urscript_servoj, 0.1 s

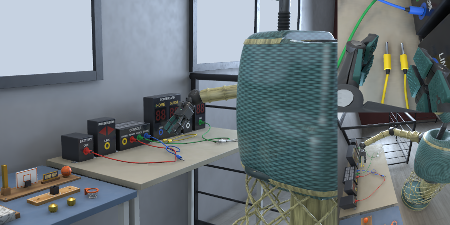R joints 79 48 90 80 128 58 -71, 868 -203 71, 5 72 -69, 100 -7 0, 56. Torso joints 622. Base. Camera -849 1317 515, 74 -65 -15, -66 -75 0
servoj([1.3747, 0.8441, 1.5651, 1.3877, 2.2393, 1.0064, -1.2429])
rq_move(127)
set_torso([0.622])
set_base([0.000, 0.000, 0.0000])

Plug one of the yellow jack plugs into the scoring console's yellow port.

servoj([1.3523, 0.8228, 1.5629, 1.3704, 2.2401, 0.9989, -1.2699])
rq_move(177)
set_base([0.000, 0.000, -0.0002])
